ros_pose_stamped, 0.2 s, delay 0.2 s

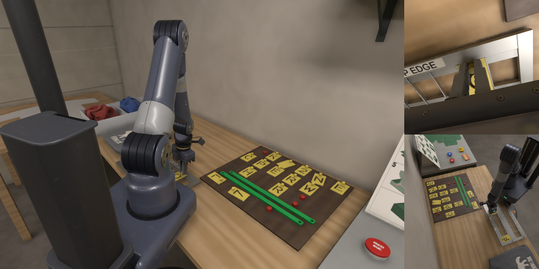R 354 73 31, -1 6 -100, -43 -90 -5, 11. Base. Camera -352 -372 625, 80 39 -45, 44 -90 -1
pose: {position: {x: 0.3535, y: 0.0729, z: 0.0311}, orientation: {x: -0.975, y: 0.219, z: 0.012, w: 0.029}}
gripper: {position: 0.0110}
base: {forward: 0.0000, left: 0.0000, turn_left: 0.000}

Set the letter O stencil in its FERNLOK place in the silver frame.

pose: {position: {x: 0.3544, y: 0.0723, z: 0.0281}, orientation: {x: -0.976, y: 0.218, z: 0.002, w: -0.001}}
gripper: {position: 0.0069}
base: {forward: -0.0001, left: 0.0000, turn_left: 0.000}
